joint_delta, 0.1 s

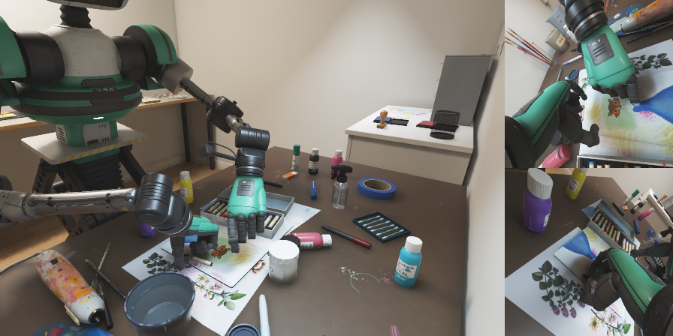R joints 45 25 -43 80 74 -83 -69, 485 -77 1, 0 -5 -100, -20 98 -5, 10, tips 17 29 106, 18 65 108, 6 43 74, -10 41 66, -21 39 60. L joints 57 21 -57 78 63 -60 -22, 561 -7 41, 0 0 -100, -46 89 0, 37, tips 15 -11 113, 15 -83 114, 6 -44 74, -10 -40 66, -22 -39 60. Torso joints 232. Base. Camera 863 -397 406, -53 76 -37, 82 57 0

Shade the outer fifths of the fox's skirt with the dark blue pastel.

R500500500500500500500495t500505500i500495500m500500501r500500500l500499500 L500500500500500500500501t500500500m500500500r500500500l500500500 B500500500
